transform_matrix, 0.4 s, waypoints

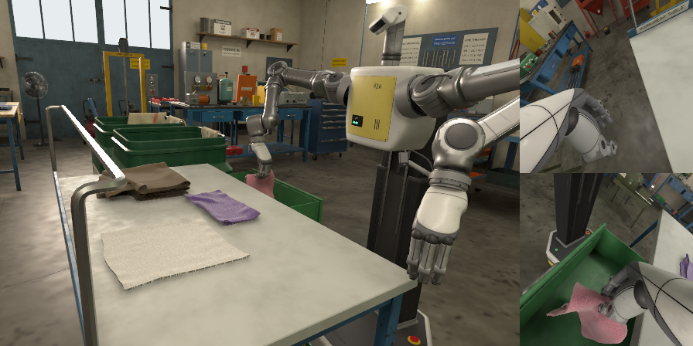R 353 -398 818, 5 -31 -95, -16 94 -32, 1, tips 18 45 134, 25 62 135, 7 63 136, -11 56 131. L 474 590 921, -14 -10 -98, -81 -55 18, 31, tips 15 -27 134, 25 -74 136, 7 -75 136, -11 -75 132. Base. Camera 977 976 1236, -40 -88 -26, -92 40 4
right matrix: -0.986 -0.159 0.051 0.353 -0.167 0.935 -0.313 -0.398 0.002 -0.317 -0.949 0.818; gripper: 0.001; thumb: 0.018 0.045 0.134; index: 0.025 0.062 0.135; middle: 0.007 0.063 0.136; ring: -0.011 0.056 0.131
left matrix: 0.563 -0.814 -0.144 0.474 -0.827 -0.554 -0.100 0.590 0.002 0.175 -0.985 0.921; gripper: 0.031; thumb: 0.015 -0.027 0.134; index: 0.025 -0.074 0.136; middle: 0.007 -0.075 0.136; ring: -0.011 -0.075 0.132
base: 0.000 0.000 0.000

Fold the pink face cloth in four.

right matrix: -0.986 -0.159 0.049 0.350 -0.167 0.949 -0.267 -0.387 -0.004 -0.271 -0.963 0.782; gripper: 0.000; thumb: 0.022 0.079 0.115; index: 0.021 0.040 0.126; middle: 0.006 0.051 0.130; ring: -0.011 0.057 0.132
left matrix: 0.560 -0.816 -0.144 0.474 -0.828 -0.552 -0.096 0.590 -0.001 0.173 -0.985 0.922; middle: 0.007 -0.074 0.136; ring: -0.011 -0.074 0.132
base: 0.000 0.001 0.000
